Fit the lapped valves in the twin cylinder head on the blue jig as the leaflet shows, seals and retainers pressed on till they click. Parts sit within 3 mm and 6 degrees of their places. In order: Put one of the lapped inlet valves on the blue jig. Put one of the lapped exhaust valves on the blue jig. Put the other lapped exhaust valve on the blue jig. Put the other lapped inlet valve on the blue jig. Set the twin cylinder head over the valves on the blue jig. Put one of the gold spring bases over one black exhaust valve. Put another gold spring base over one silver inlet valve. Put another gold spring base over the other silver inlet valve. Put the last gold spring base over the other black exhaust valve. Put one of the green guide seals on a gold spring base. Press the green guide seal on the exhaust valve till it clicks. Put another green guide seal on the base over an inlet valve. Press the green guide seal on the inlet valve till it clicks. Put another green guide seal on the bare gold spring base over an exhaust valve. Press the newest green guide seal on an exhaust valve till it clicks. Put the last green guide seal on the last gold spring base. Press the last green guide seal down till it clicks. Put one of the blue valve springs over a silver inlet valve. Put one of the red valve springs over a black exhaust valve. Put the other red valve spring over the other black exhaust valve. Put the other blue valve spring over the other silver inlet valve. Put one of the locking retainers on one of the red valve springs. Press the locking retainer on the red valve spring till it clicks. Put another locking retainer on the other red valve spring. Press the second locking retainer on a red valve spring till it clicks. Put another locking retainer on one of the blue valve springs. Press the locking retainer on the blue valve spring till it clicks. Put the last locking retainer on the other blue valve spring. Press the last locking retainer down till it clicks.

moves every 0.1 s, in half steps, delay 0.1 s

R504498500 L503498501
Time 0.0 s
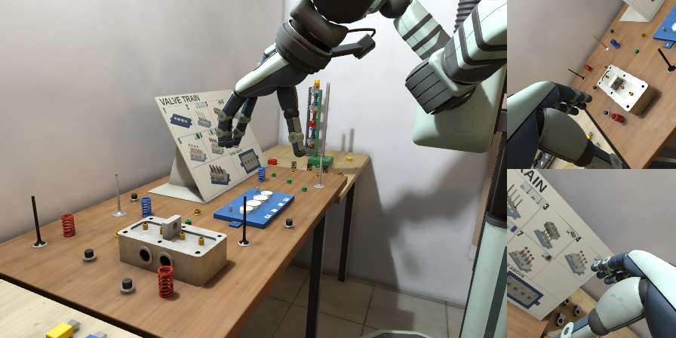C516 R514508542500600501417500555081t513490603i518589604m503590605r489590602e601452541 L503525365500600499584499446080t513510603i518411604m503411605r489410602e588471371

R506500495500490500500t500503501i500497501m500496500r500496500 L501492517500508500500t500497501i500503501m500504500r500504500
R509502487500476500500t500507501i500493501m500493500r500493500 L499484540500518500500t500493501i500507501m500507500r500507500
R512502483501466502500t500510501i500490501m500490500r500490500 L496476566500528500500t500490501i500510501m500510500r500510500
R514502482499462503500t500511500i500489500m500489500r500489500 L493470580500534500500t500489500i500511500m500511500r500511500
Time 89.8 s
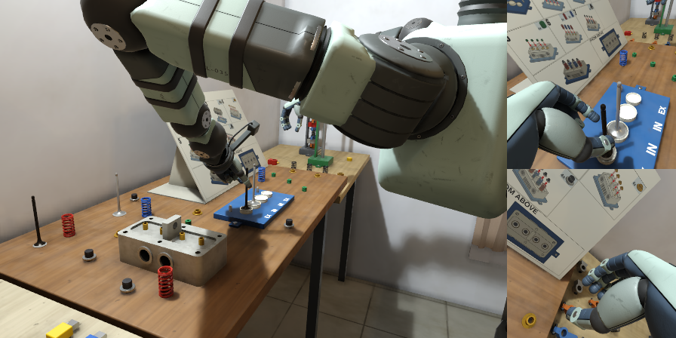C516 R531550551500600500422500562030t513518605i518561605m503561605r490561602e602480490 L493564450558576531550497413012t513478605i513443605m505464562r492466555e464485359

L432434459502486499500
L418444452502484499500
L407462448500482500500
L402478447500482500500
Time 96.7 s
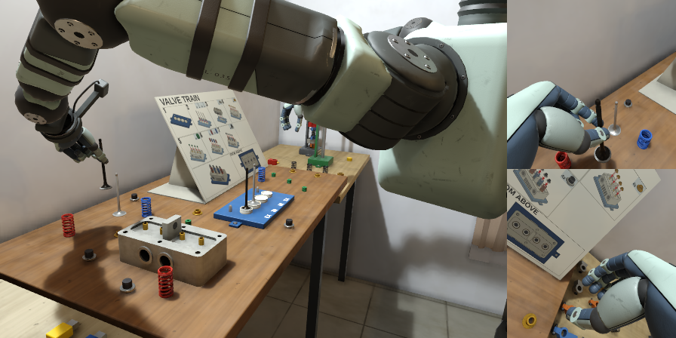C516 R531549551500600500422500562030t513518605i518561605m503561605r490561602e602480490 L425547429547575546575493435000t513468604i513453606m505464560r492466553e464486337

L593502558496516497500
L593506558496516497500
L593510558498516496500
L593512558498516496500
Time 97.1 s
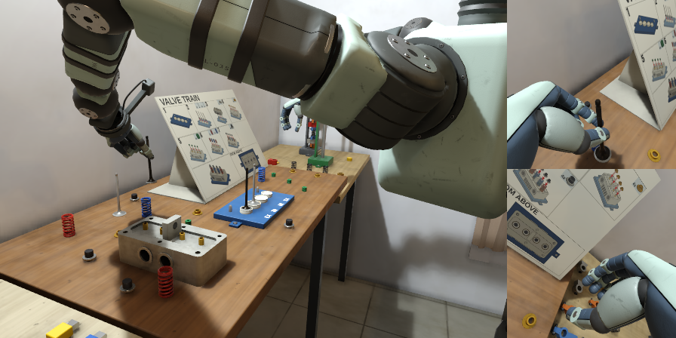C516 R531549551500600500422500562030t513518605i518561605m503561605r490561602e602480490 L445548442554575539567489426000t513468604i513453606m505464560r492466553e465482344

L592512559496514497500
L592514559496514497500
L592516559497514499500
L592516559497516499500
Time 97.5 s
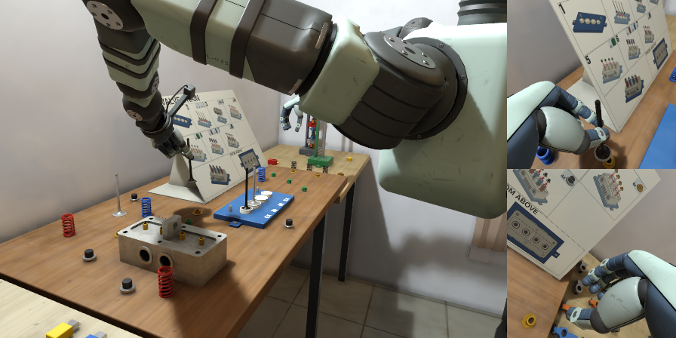C516 R531549551500600500422500562030t513518605i518561605m503561605r490561602e602480490 L464552455560574531558486420000t512468604i513453606m505464560r492466553e465480356

L593516558496516497500e509510571
L591518557496514497500
L591520557496514497500
L589520558497516499500
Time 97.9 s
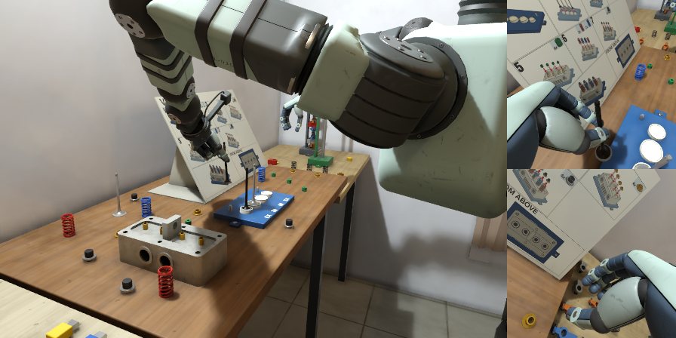C516 R531549551500600500422500562030t513518605i518561605m503561605r490561602e602480490 L486556469564574520547483414000t512468604i513453606m505464560r492466553e468482374

L585522555497516499500
L578524548497514499500
L564524538499510498500
L547520529499508498500
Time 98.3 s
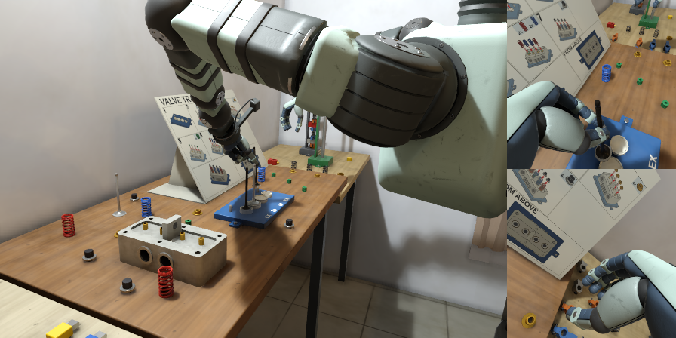C516 R531550551500600500422500562030t513518605i518561605m503561605r490561602e602480490 L503562480567573512538480410000t512468604i513453606m505464560r492466553e474485389

L530514517499506498500
L515508508
L505502502
hold
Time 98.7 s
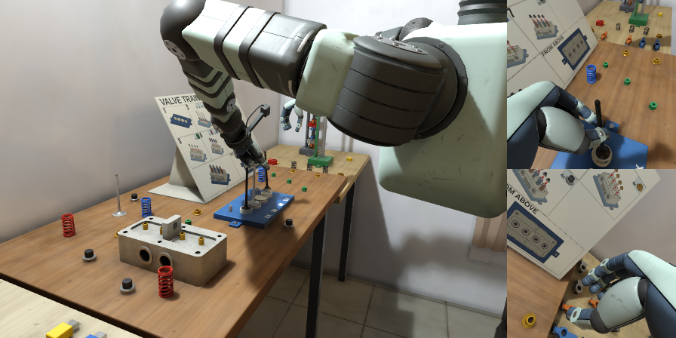C516 R531549551500600500422500562030t513518605i518561605m503561605r490561602e602480490 L507564483568573510535480409000t512468604i513453606m505464560r492466553e476487393

hold
hold
hold
L497500495
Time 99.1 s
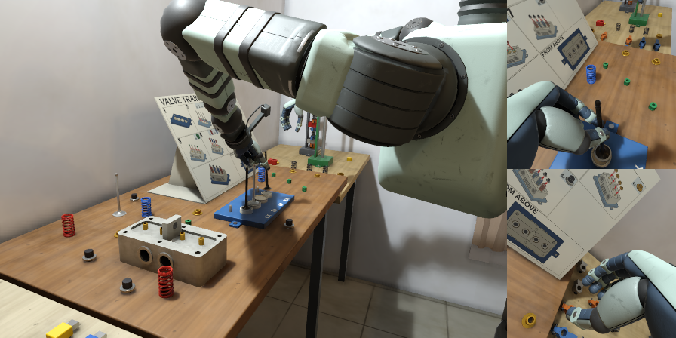C516 R531549551500600500422500562030t513518605i518561605m503561605r490561602e602480490 L508564483568573510535480409000t512468604i513453606m505464560r492466553e476487393

L497500493
L497500495
hold
hold
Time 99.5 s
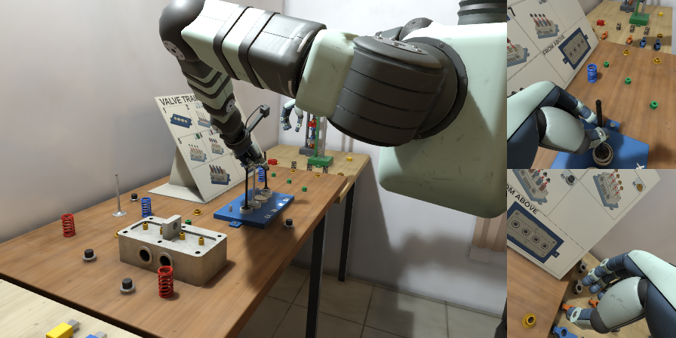C516 R531549551500600500422500562030t513518605i518561605m503561605r490561602e602480490 L507564482568573510535480409000t512468604i513453606m505464560r492466553e476487393

L503504496
L503510496
L503512496
L501508497
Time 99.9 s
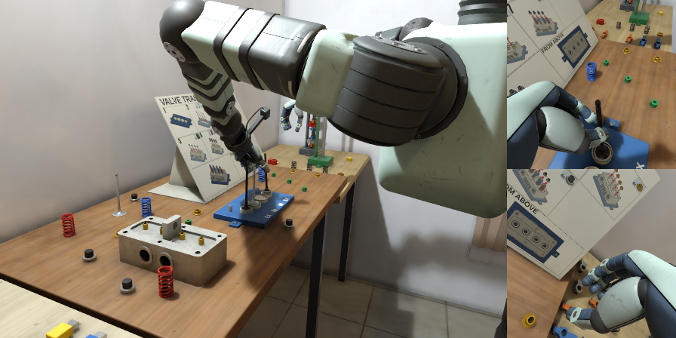C516 R531549551500600500422500562030t513518605i518561605m503561605r490561602e602480490 L507566482568573510535480409000t512468604i513453606m505464560r492466553e476488393

L500502500
L499496503503502501500
L502496495511502506500
L505498487522500510500
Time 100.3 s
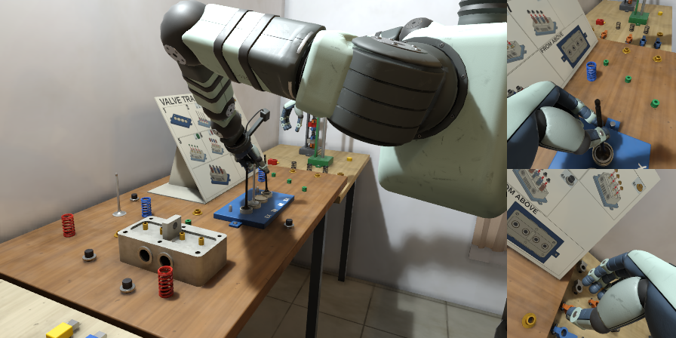C516 R531549551500600500422500562030t513518605i518561605m503561605r490561602e602480490 L507566483567573511535481408000t512468604i513453606m505464560r492466553e476489394

L506502480529500511500
L507504477528500509500
L505504482518500505500
hold
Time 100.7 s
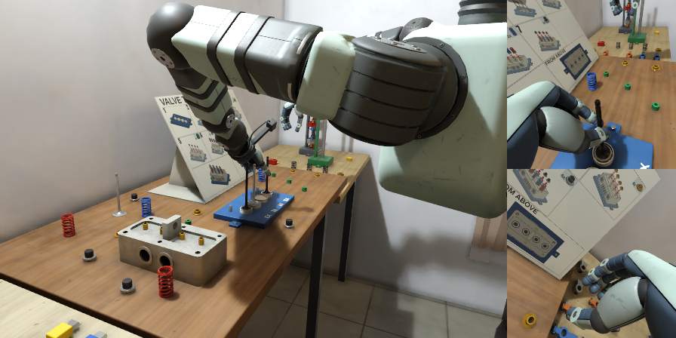C516 R531549551500600500422500562030t513518605i518561605m503561605r490561602e602480490 L508567479562574525535501406000t513468604i513453606m505464560r492466553e473490389

hold
hold
Lt500499500
Li500501500
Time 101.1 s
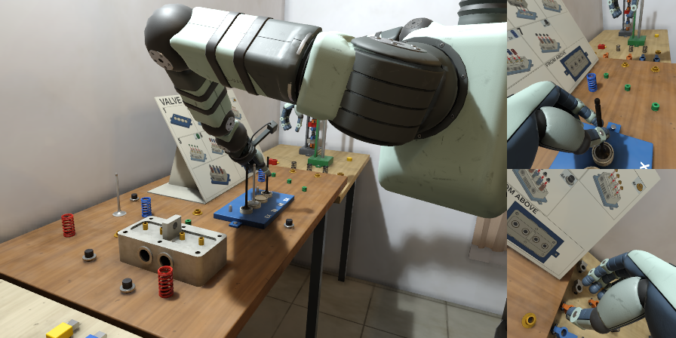C516 R531550551500600500422500562030t513518605i518561605m503561605r490561602e602480490 L508567479562574525535503406000t513468604i513453606m505464560r492466553e472491388

Lt500501500i500499500
hold
Lt500501500i500499500
Lt500502500i500499500
Lt500503500i499497500
Lt500507500i499493500m500500501r500500501
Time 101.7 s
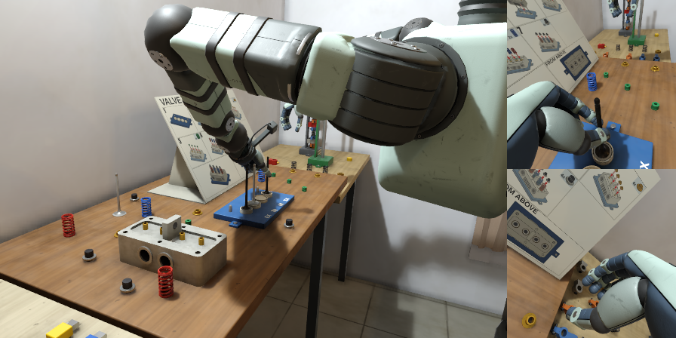C516 R531549551500600500422500562030t513518605i518561605m503561605r490561602e602480490 L508568479562574525535502406000t513469604i513452606m505464560r492466553e472491388

Lt500508500i499492500m500500502
Lr500500502
hold
Lm500500501
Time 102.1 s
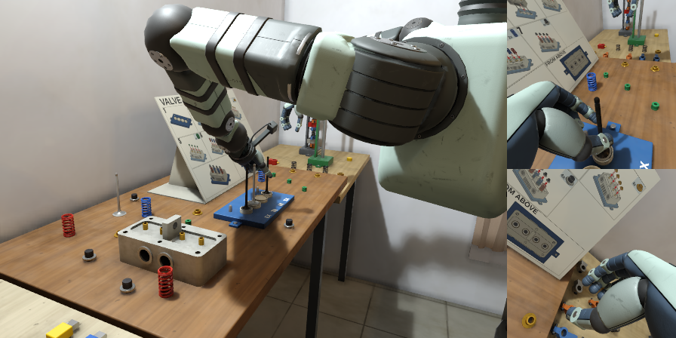C516 R531549551500600500422500562030t513518605i518561605m503561605r490561602e602480490 L508568479562574525535502406010t513477604i513444606m505464561r492466554e472491388

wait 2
L496494497
L482476491
L465456481501498502500
L445438473501492502500
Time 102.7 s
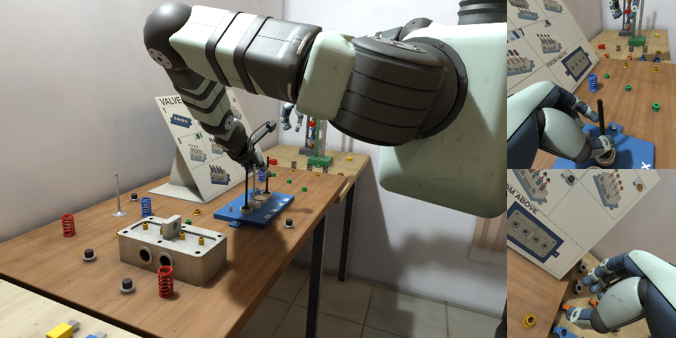C516 R531550551500600500422500562030t513518605i518561605m503561605r490561602e602480490 L507566479562574525535502406012t513478604i512443606m506464562r492466555e471490387

L429432467500488500500e483466440
L415444460499486498500
L404462456499486498500
L397478455500486500500
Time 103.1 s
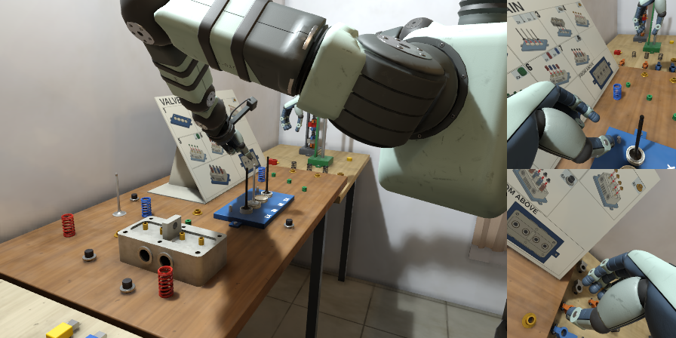C516 R531549551500600500422500562030t513518605i518561605m503561605r490561602e602480490 L492553473560574530543503410012t513478604i512443606m506464562r492466555e468482374

L396486456500486500500
L397494455498488501500
L397498455498488501500
L397504455500488500500
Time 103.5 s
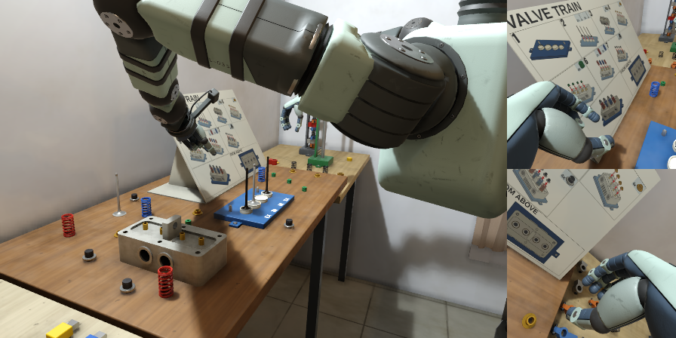C516 R531549551500600500422500562030t513518605i518561605m503561605r490561602e602480490 L467550463556575536552502415012t513478604i512443606m506464562r492466555e465482360

L396508458500488500500
L396512456500486500500
L398512457500486500500
L398514457500486500500
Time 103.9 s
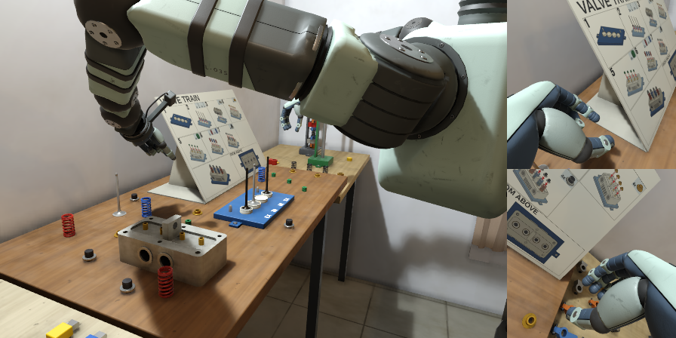C516 R531549551500600500422500562030t513518605i518561605m503561605r490561602e602480490 L447552455553575540559502419012t513478604i512443606m506464562r492466555e463485356

L397518460500486500500
L399524463500484500500
L406530469498484501500
L433540485498484501500
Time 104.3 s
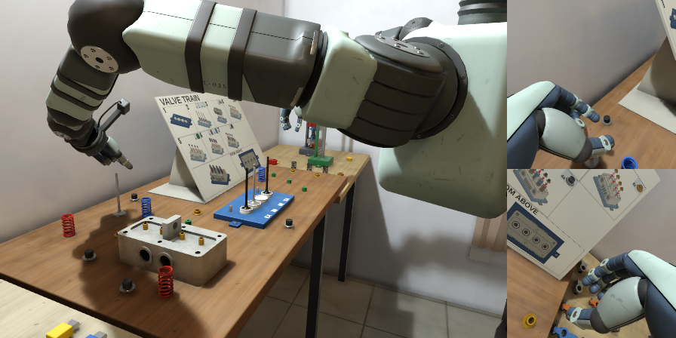C516 R531549551500600500422500562030t513518605i518561605m503561605r490561602e602480490 L422557446548575546569501427012t513478604i512443606m506464562r492466555e461495357

L467542500500488500500
L489526505500492500500
hold
L504498500
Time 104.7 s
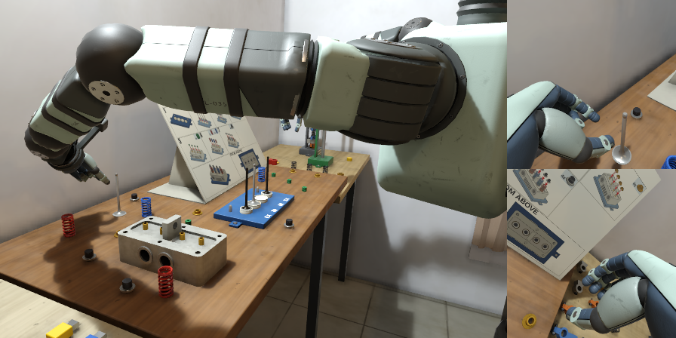C516 R531549551500600500422500562030t513518605i518561605m503561605r490561602e602480490 L414564445545575549573500432012t513478604i512443606m506464562r492466555e461501360

hold
hold
hold
L504498500
hold
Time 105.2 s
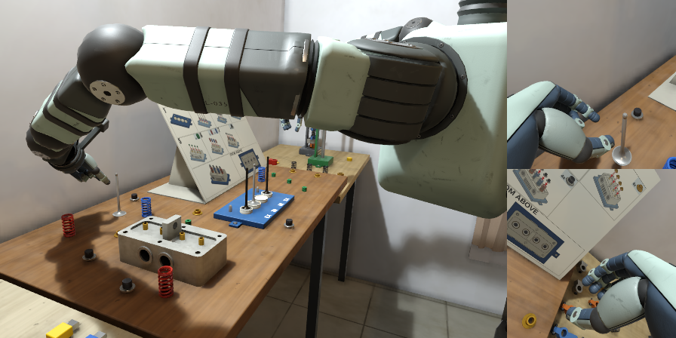C516 R531549551500600500422500562030t513518605i518561605m503561605r490561602e602480490 L414564445544575549574501432012t513478604i512443606m506464562r492466555e461501360

L504496500
hold
hold
L504498498
L511508504
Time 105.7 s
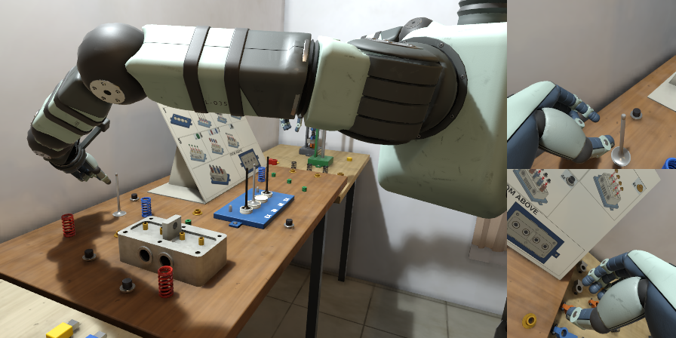C516 R531549551500600500422500562030t513518605i518561605m503561605r490561602e602480490 L415564446544575549574501432012t513478604i512443606m506464562r492466555e461500360

L520526515
L527538520
L525536521
L518524516
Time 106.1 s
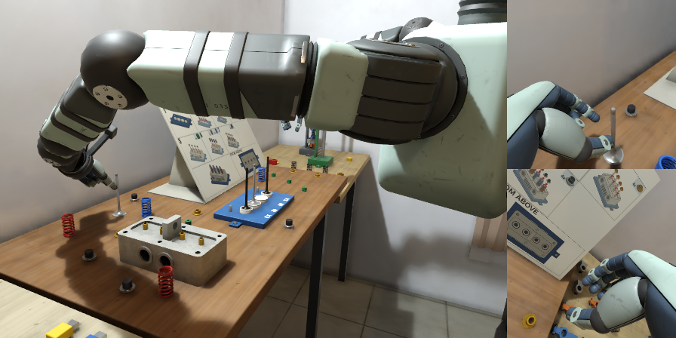C516 R531549551500600500422500562030t513518605i518561605m503561605r490561602e602480490 L418569448544575549574501432012t513478604i512443606m506464562r492466555e461503362

L510508507502498499500
L504500498
hold
Lt500497500i500505499
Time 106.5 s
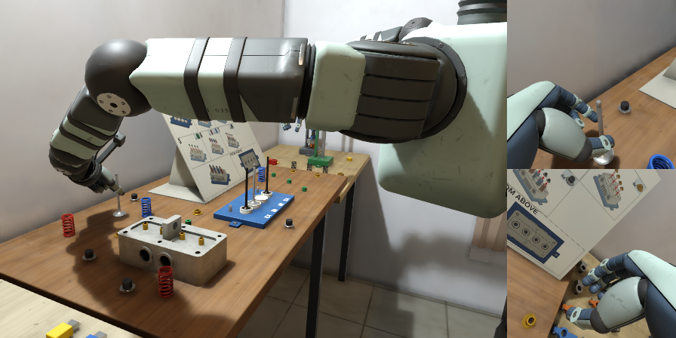C516 R531549551500600500422500562030t513518605i518561605m503561605r490561602e602480490 L420572451544574550574501433012t513478604i512443606m506464562r492466555e461504363

Lt500495500i501507500
hold
Lt500496500i501505500
Lt500496500i501506500
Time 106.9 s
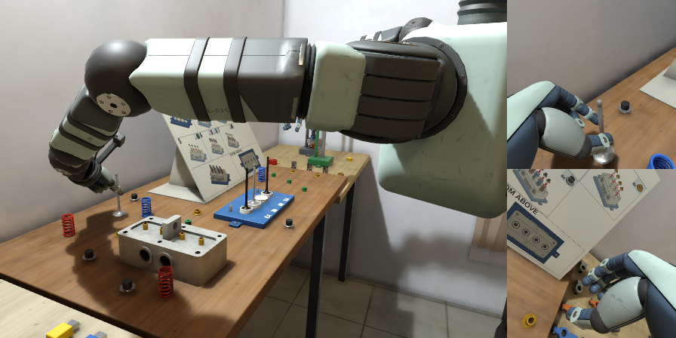C516 R531549551500600500422500562030t513518605i518561605m503561605r490561602e602480490 L420572451544574550574501433005t513474604i513449606m506464562r492466555e461505363

Lt500496500i501506500
Lt500496500i500506500
Lt500496500i500505499
Lt500499500i500503499
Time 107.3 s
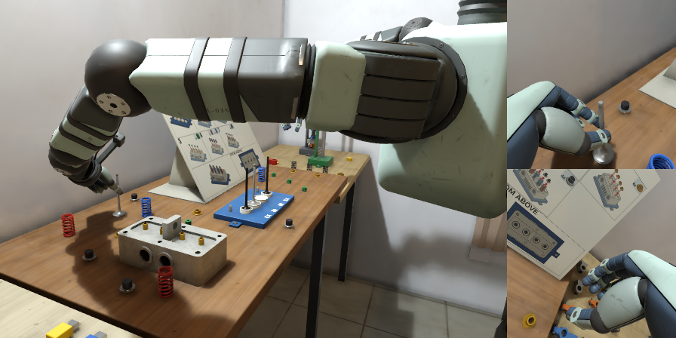C516 R531549551500600500422500562030t513518605i518561605m503561605r490561602e602480490 L420572451544574550574501433000t513470604i514454606m506464562r492466555e461505363

Lt500498499i501504499m500500499r500500499
Lm500500498
Lr500500498
Li500502499m500500498
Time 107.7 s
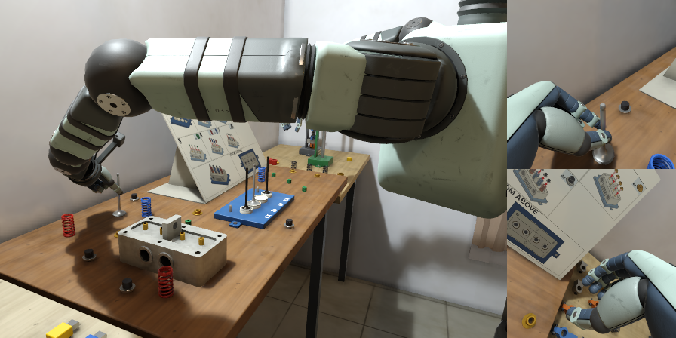C516 R531549551500600500422500562030t513518605i518561605m503561605r490561602e602480490 L420572451544574550574501433000t513471605i514457606m506464561r492466555e461505363

hold
hold
L504494498
L504490498501502502500
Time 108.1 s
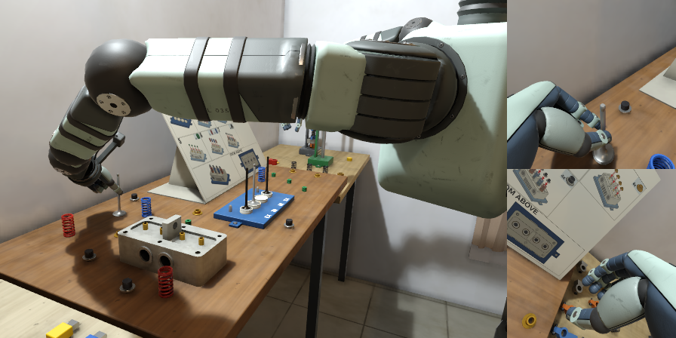C516 R531549551500600500422500562030t513518605i518561605m503561605r490561602e602480490 L420572451544574550574501433000t512472605i514458605m506464560r492466553e461505363

L505480502501506502500
L512468507498510501500
L526454517497516499500
L540446523497522499500
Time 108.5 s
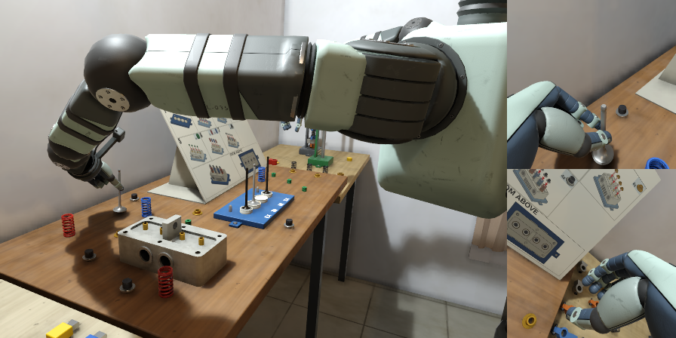C516 R531549551500600500422500562030t513518605i518561605m503561605r490561602e602480490 L421567452547575547571501429000t512472605i514458605m506464560r492466553e462501364

L558444530497528499500
L573448532495530498500
L586460528495532498500
L596472521495532498500e508476512
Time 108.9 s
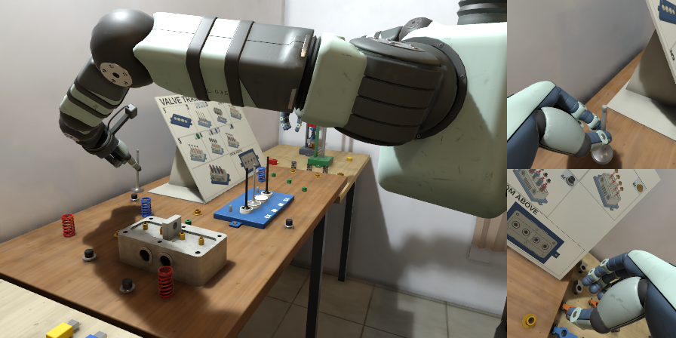C516 R531549551500600500422500562030t513518605i518561605m503561605r490561602e602480490 L432558457555575537557498418000t512472605i514458605m506464560r492466553e463495367

L604482515494532496500e509478514
L607488512494532496500
L608496513495532498500
L608500518495532498500
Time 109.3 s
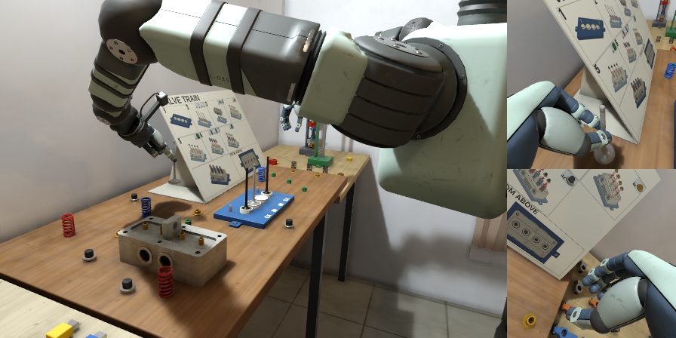C516 R531549551500600500422500562030t513518605i518561605m503561605r490561602e602480490 L456554461564575517534493406000t512472605i514458605m506464560r492466553e465487371

L604508524492532497500
L600514530492532497500
L598522536493532499500
L598526536493532499500
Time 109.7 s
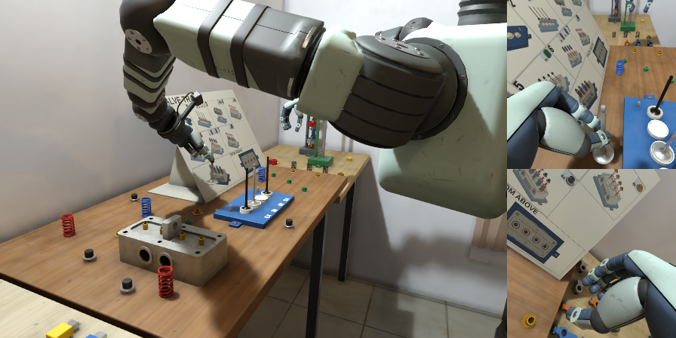C516 R531549551500600500422500562030t513518605i518561605m503561605r490561602e602480490 L476555466567575500513488402000t512472605i514458605m506464560r492466553e468486379

L594526531493532499500
L587526525494530501500
L573522519496526500500
L557518509496520500500
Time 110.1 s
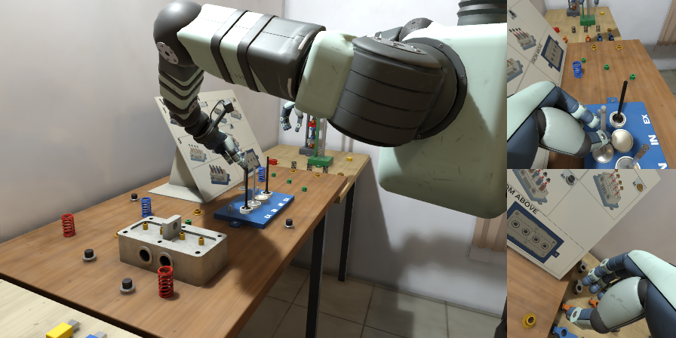C516 R531550551500600500422500562030t513518605i518561605m503561605r490561602e602480490 L496561472564574480490482402000t512472605i514458605m506464560r492466553e475490393

L536512501498512501500
L519506498498506501500
L507502497
hold
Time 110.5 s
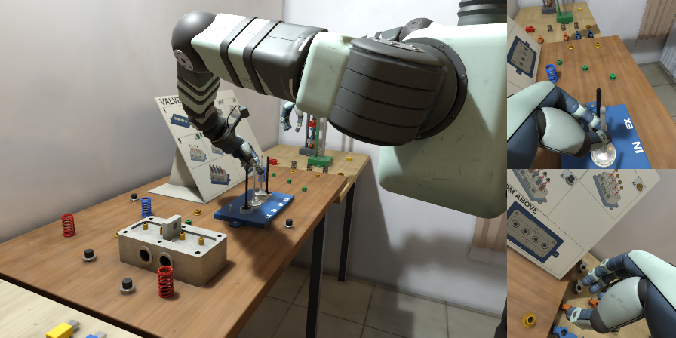C516 R531549551500600500422500562030t513518605i518561605m503561605r490561602e602480490 L505564474562573472480480404000t512472605i514458605m506464560r492466553e479492398

L501498497
hold
hold
hold
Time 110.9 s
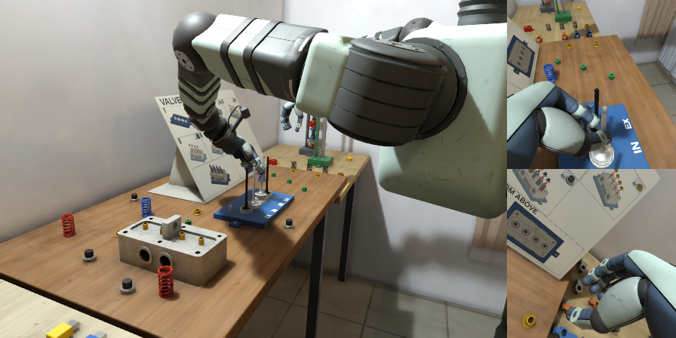C516 R531549551500600500422500562030t513518605i518561605m503561605r490561602e602480490 L505565474562573471480480404000t512472605i514458605m506464560r492466553e480492399

L498498496
L497498495
hold
hold
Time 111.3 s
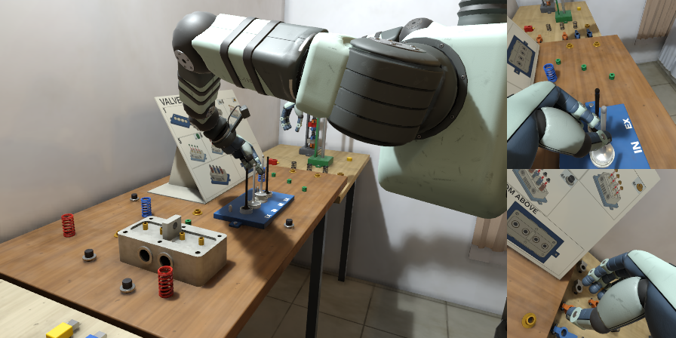C516 R531549551500600500422500562030t513518605i518561605m503561605r490561602e602480490 L505565474562573471480480404000t512472605i514458605m506464560r492466553e479492399

hold
L499502498
L497508499
L498512496
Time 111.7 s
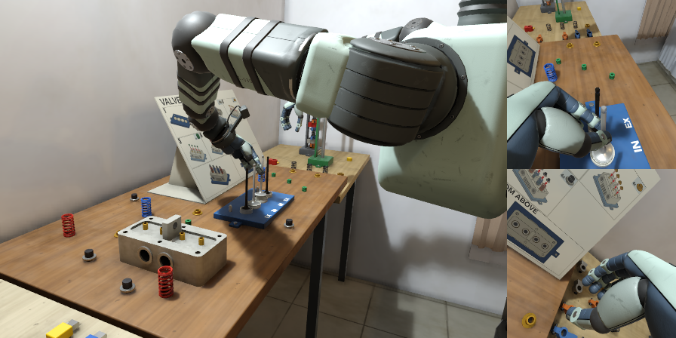C516 R531549551500600500422500562030t513518605i518561605m503561605r490561602e602480490 L504565474562573471480480404000t512472605i514458605m506464560r492466553e479492399

L501510497
L503502501
L504496503502500499500
L500496496510500498500
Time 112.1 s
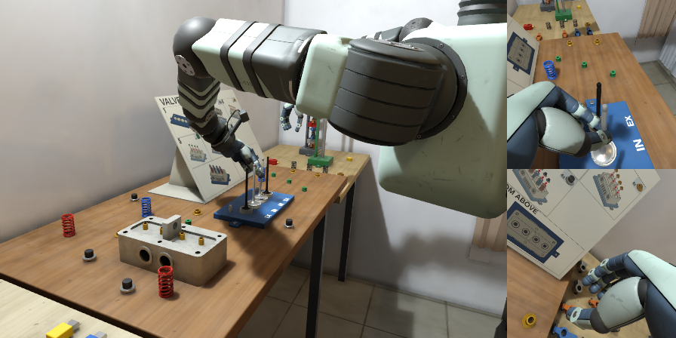C516 R531549551500600500422500562030t513518605i518561605m503561605r490561602e602480490 L504567474562573471480480404000t513472605i514458605m506464560r492466553e480494399

L496498486520500495500
L493500481525500493500
L495504480523500492500
L498504486514500493500
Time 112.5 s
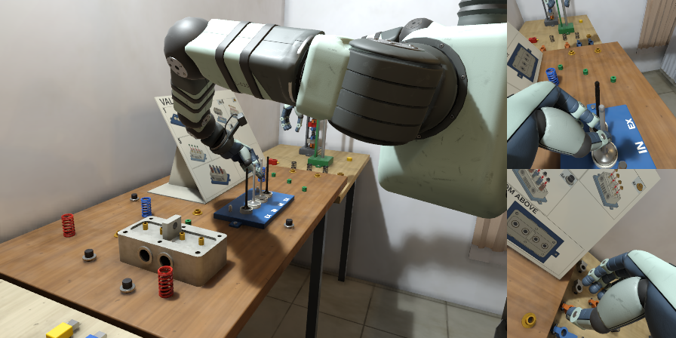C516 R531550551500600500422500562030t513518605i518561605m503561605r490561602e602480490 L504567473564574480479492403000t512472605i514458605m506464560r492466553e476495395

hold
hold
hold
L501498497498500501500
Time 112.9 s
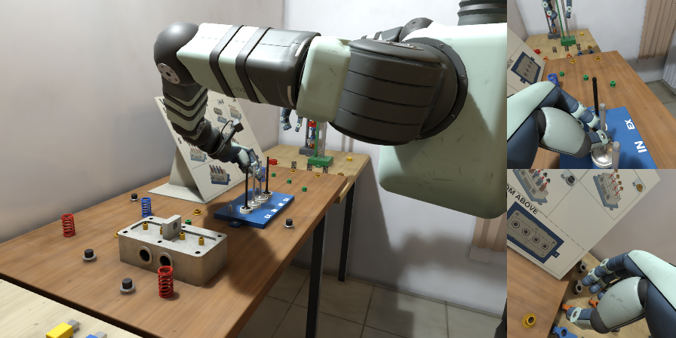C516 R531549551500600500422500562030t513518605i518561605m503561605r490561602e602480490 L504567472566573485479499402000t513472605i514457605m506464560r492466553e474496393

L499498498496500502500
L500496500493500503500
L503492501489500505500
L506490504486500504500
